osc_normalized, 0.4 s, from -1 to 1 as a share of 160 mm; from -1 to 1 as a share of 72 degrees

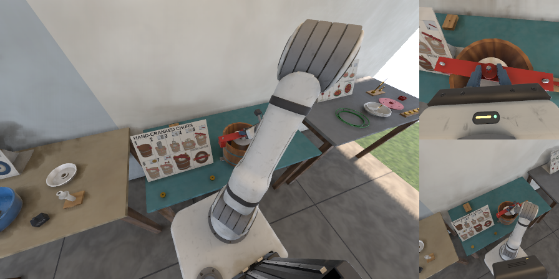R 397 -290 982, 70 9 -71, 13 -99 -1, 35. Base. Camera -7 117 1564, 57 -27 -77, -43 -90 0

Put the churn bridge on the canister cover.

[0.002, -0.005, -0.020, 0.000, 0.000, 0.000, 1.00, 0.000, 0.000, 0.000]
